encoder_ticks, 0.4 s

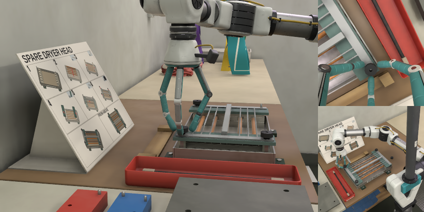R joints 104 -6 -84 62 -87 97 -142, 534 213 68, 0 0 -100, 86 51 0, 33, tips 0 -23 199, 20 11 199, -20 12 199. Torso joints 253. Camera 368 1149 325, 22 -95 -21, -97 -23 0
3228,1978,1088,2756,1060,3153,433,33,0,-23,199,20,11,199,-20,12,199,253

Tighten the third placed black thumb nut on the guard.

3226,1978,1091,2756,1058,3155,200,34,0,-23,199,19,11,199,-20,12,199,253
